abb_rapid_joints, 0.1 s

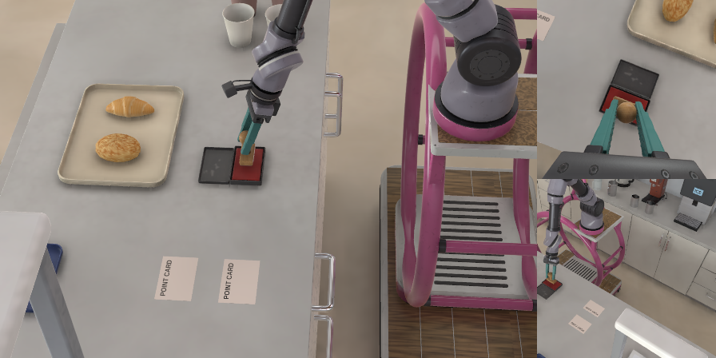R joints 88 33 5 129 -39 -2 -151, 289 -599 80, 10 -32 -94, -96 -28 0, 30. Camera 1691 -384 1484, -68 -8 -73, -8 100 -3
MoveAbsJ [88.3,32.8,5.1,129.4,-38.9,-2.0,-150.8], vmax, fine, tool0;
g_MoveTo 29.9;

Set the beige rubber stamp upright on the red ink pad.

MoveAbsJ [87.4,33.4,3.9,129.4,-38.5,-3.0,-150.5], vmax, fine, tool0;
g_MoveTo 0.0;
